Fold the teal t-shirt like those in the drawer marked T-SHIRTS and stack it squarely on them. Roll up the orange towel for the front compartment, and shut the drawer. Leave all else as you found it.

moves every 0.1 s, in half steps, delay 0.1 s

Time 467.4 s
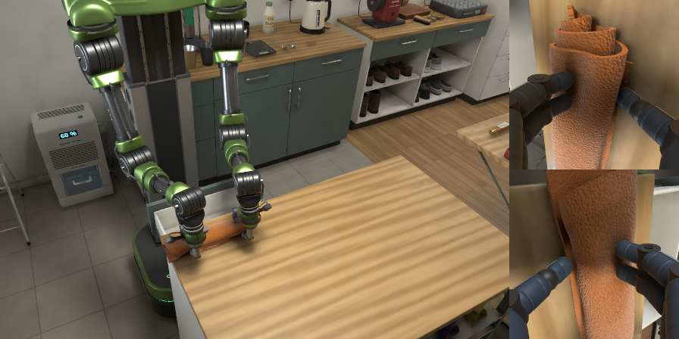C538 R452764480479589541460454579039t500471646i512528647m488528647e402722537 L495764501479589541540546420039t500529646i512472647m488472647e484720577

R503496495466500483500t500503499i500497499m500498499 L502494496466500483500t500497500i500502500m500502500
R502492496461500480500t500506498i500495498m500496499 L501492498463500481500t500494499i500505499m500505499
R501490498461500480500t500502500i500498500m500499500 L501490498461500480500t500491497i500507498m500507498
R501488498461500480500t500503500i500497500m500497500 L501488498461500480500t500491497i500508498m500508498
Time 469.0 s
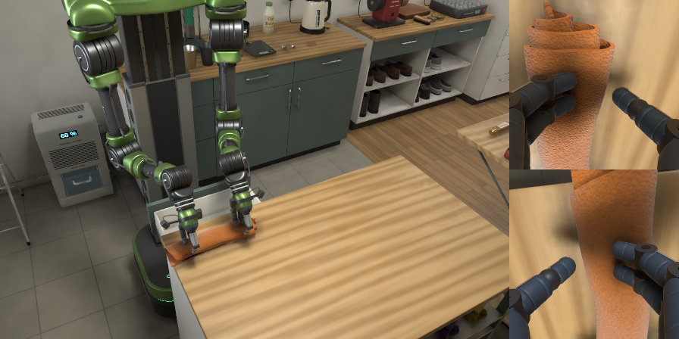C538 R454761477503600493455507589033t500474645i512525647m488525647e386728557 L496761498503600493545492411033t500526646i512475646m488475647e479728601

R503480495512500504500t500496500i500504500m500504500 L503482499511500505500t500504500i500496500m500496500
Ri500503500m500504500 L502488501510500503500m500497500
R501492503504500502500t500496500i500504500m500504500 Lt500504500i500496500m500496500
R497498505t500496500i500504500m500504500 L497496505t500504500i500496500m500496500
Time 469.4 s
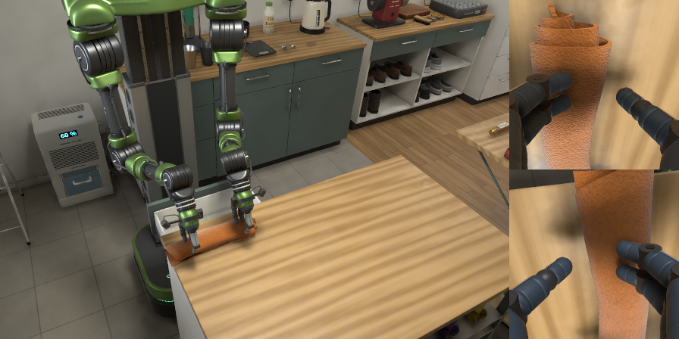C538 R454758476501600500455501589041t500470645i512529647m488528647e390727553 L496758498500600499545499411041t500530646i512471646m488472647e480727597

Rt500496500i500504500m500504500 L496498507500500500500i500496500m500496500
R496500507t500496500i500504500m500505500 L496500507t500504500i500496500m500496500
R496500507t500496500i500504500 L496500507t500504500i500496500m500496500
R497500510t500495500i500505500m500505500 L496500507t500505500i500495500m500495500
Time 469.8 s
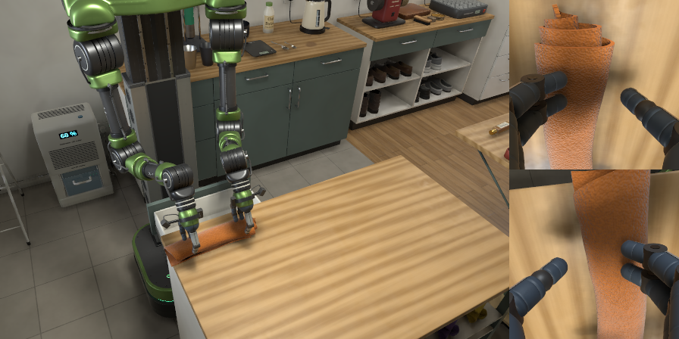C538 R454757477500600500455500589049t500466645i512533647m488533647e390727553 L496757499500600500545500411049t500534646i512467646m488467647e480727597

R495500509 L495500509498500499500
R495500509t500495500i500505500m500505500 L495502509t500505500i500495500m500495500
R495500511 L495502511
R495502511t500495500i500505500m500505500 L495502511t500505500i500495500m500495500
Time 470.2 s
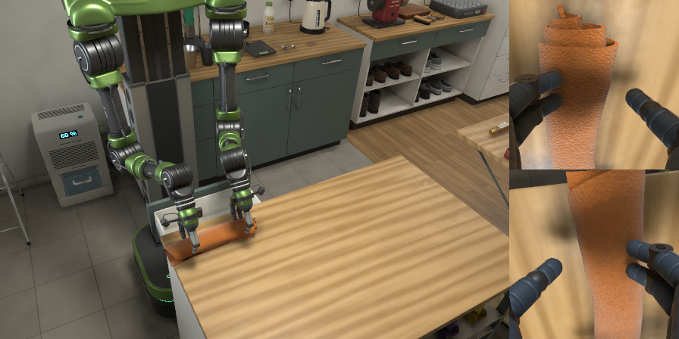C538 R453758478500600500455500589059t500461645i512537647m488537647e389728554 L495758500500600499545499411059t500539646i512463646m488463647e479727598

R495502511 L495502511
R495502509498500499500t500495500i500506500m500506500 L495502509t500505500i500494500m500494500
R497504510i500504500m500504500 L495504509498500499500i500496500m500496500
R497510510495500497500t500495500i500505500m500505500 L495508509495500497500t500505500i500495500m500495500
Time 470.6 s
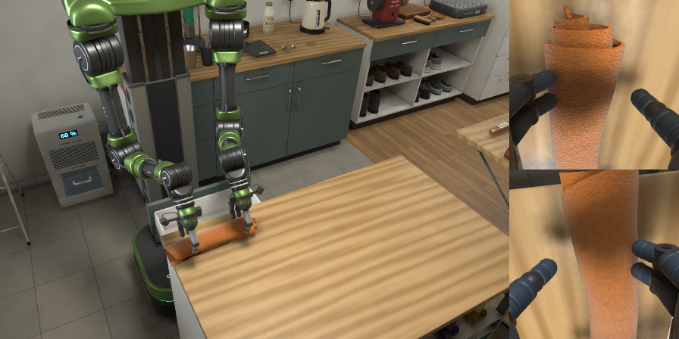C538 R453758479500600500455500589069t500456645i512542647m488542647e388728555 L494758501500600499545499411069t500544646i512458646m488458647e479727600

R495516511493500496500 L495516511491500495500i500496500m500496500
R495526511489500495500t500496500i500504500m500504500 L495526511489500495500t500504500i500496500m500496500
R493534510488500494500t500496500i500504500m500504500 L495536511489500495500t500504500i500496500m500496500
R495536509488500494500 L495536509489500495500
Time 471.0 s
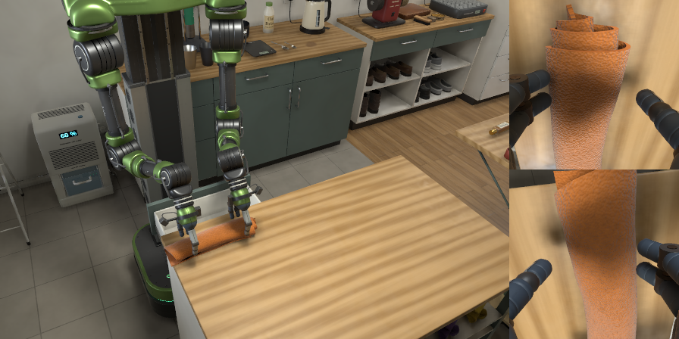C538 R452761481502600496455504589078t500452645i512547647m488547647e385728558 L494761503502600495545495411079t500548646i512453647m488453647e479728604

R496532507488500494500t500500501i500501500m500501500 L496532507489500495500t500500499i500500501m500500499
R497522505t500501500i500499500m500499500 L497522505491500495500t500499500i500501500m500501500
R498514504495500497500t500503500i500497500m500497500 L498514504t500497500i500503500m500503500
Rt500503500i500498500m500498500 L499508502496500498500t500497501m500503501
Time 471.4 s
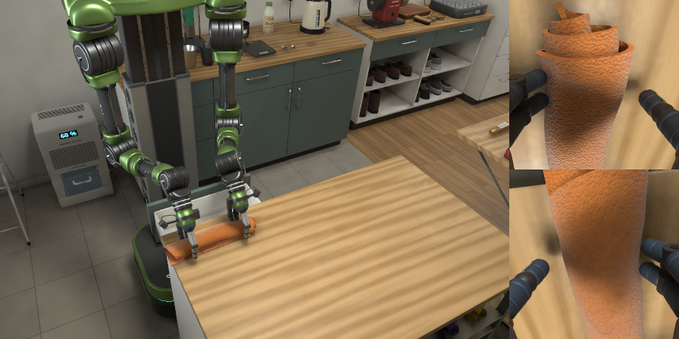C538 R452766481505599490455512589083t500450646i512550647m488549647e381729563 L493766503505599490545488411082t500550645i512451647m488451646e478728610

R499504502498500499500t500503500i500497500m500497500 L499504502496500498500t500497500i500503500m500504500
R499502502498500499500m500499500 Li500502500m500502500
R499500502t500506500i500495500m500496500 Lt500495499i500505500m500505500
Rt500505500i500495500m500495500 Lt500500499i500501500m500501500
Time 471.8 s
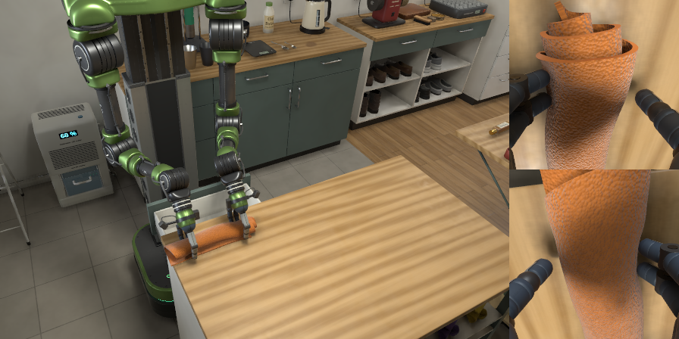C538 R452767482506599488455513589077t500453646i512547647m488547647e380729564 L493767504506599488544486412076t500547646i512453646m488454646e478728611

R499496502498500499500t500505500i500495500 Lt500496500i500504500m500504500
Rt500504500i500495500m500495500 L502498501t500496500i500504500m500504500
R499494502t500505500i500495500m500495500 L502496501t500494500i500505500m500505500
Ri500495500m500495500 L499494502497500501500t500495500i500505500m500505500
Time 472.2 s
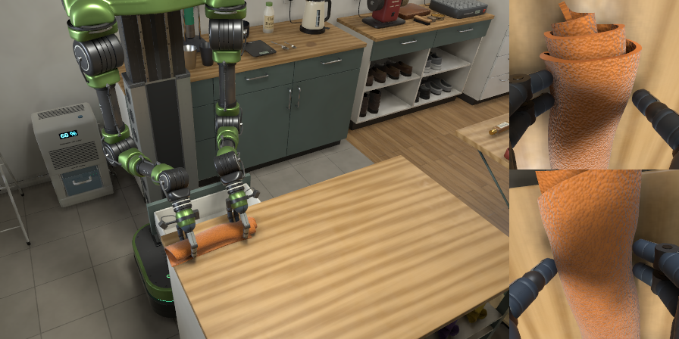C538 R452767482506599488455514588067t500458646i512542647m488543647e380729564 L493767504506599488545486412070t500543645i512456646m488457646e478728611

R499492502t500505500i500495500m500495500 L499492502t500495500i500505500m500505500
R499492502i500495500m500495500 L499492502t500495500i500505500m500505500
R499490502t500505500i500495500m500495500 L499490502498500499500t500495500i500505500m500505500
R499490502498500499500i500495500m500495500 L499490502t500495500i500505500m500505500
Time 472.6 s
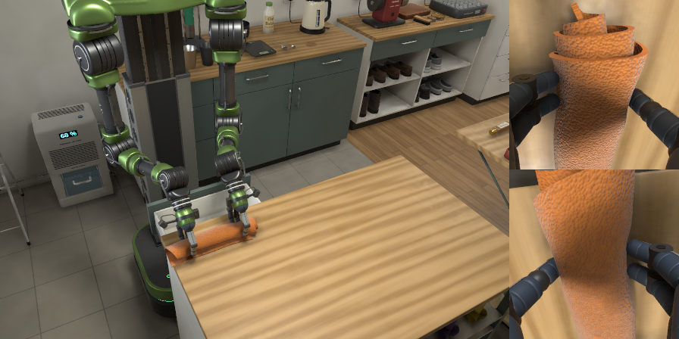C538 R451766482507599488455514588056t500464646i512536647m488537647e380729564 L493766504506599487545485412058t500537645i512462646m488462646e478729611

R499488502i500498500m500498500 L499488502t500495500i500505500m500505500
R499486502t500506499i500496499m500495499 L499488502t500496500i500505500m500505500
R499486502t500509498i500493499m500493499 L499486502i500505500m500505500
Rt500510498i500492499m500492499 Lt500499500i500501500m500501500
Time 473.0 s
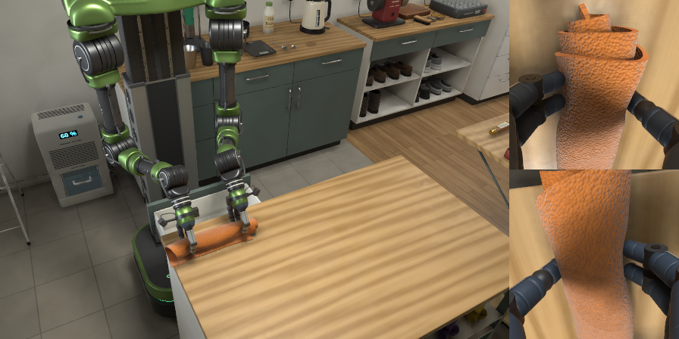C538 R451764482507599487456515588048t500468645i512533647m488533647e379729564 L493764504506599486545485412048t500532645i512467646m488467646e478729611

Rt500508498i500493499m500493499 Lt500496500i500503500m500503500
Rt500505499i500495499 Lt500492498i500505499m500505499
Rt500502500i500497500m500497500 Lt500491498i500507499m500507499
Rt500500501m500499500 Lt500492498i500506499m500506499
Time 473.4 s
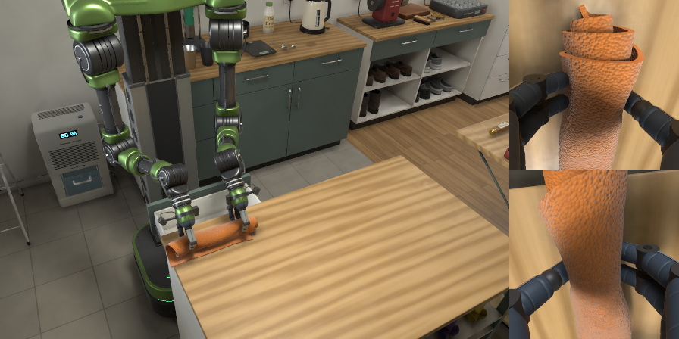C538 R451763482507599487455515588031t500477643i512525645m488526646e380729564 L493763504506599486545485412040t500528645i512470646m488470646e478728611

Rt500499501i500500501 Lt500497500
L499498502i500501500m500502500
Lt500501501
Rt500500501m500500501 Li500500501
Lt500501501m500500501
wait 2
Ri500499500
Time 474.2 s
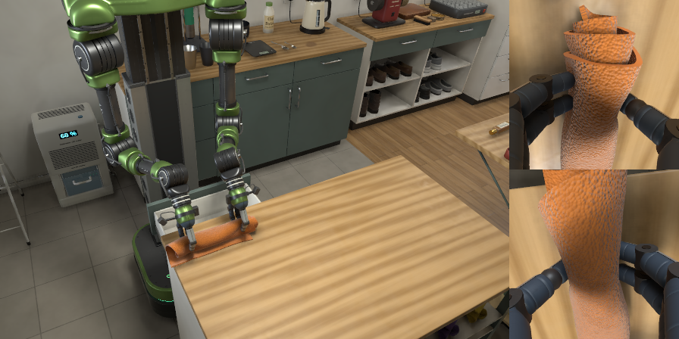C538 R451763482507599487455515588032t500476646i512525646m488526647e380729564 L493763504506599486545485412032t500524645i512475647m488475647e478728611

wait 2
R501490503 L499490502
R501482503502500501500m500499500 L499482502502500501500
R500476504 L501476503
R499474506504500502500 L501476503504500502500
R498474508504500502500 L501476503
